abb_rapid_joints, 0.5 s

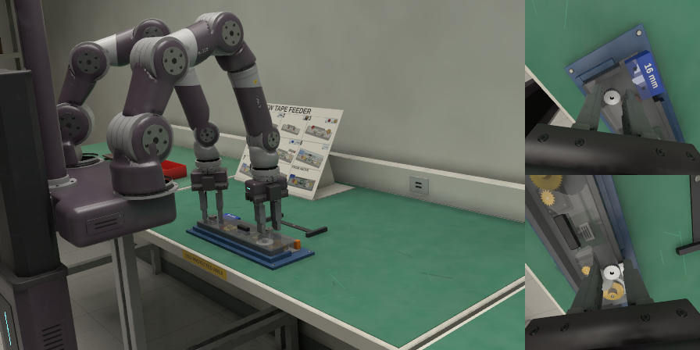R joints -6 24 38 101 0 17 105, 394 -156 53, 0 0 -100, 99 -16 0, 31. L joints -27 24 37 102 0 17 -101, 356 40 53, -1 1 -100, 78 -62 -1, 31. Torso joints 732. Base. Camera -441 -1244 527, 59 77 -24, 78 -62 -6
T_ROB_R: MoveAbsJ [-5.7,23.9,37.8,101.0,0.2,17.2,104.9], vmax, fine, tool0;
T_ROB_R: g_MoveTo 31.4;
T_ROB_L: MoveAbsJ [-26.8,24.4,36.7,102.4,-0.5,17.0,-101.4], vmax, fine, tool0;
T_ROB_L: g_MoveTo 30.7;
Set_torso [731.9];
Set_base [0.0,0.0,0.0];

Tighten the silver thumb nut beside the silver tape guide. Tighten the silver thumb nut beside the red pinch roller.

T_ROB_R: MoveAbsJ [-5.6,24.0,37.9,100.8,0.2,17.3,43.8], vmax, fine, tool0;
T_ROB_L: MoveAbsJ [-26.8,24.2,37.0,102.2,0.1,16.9,-37.8], vmax, fine, tool0;
Set_base [0.1,0.2,0.0];
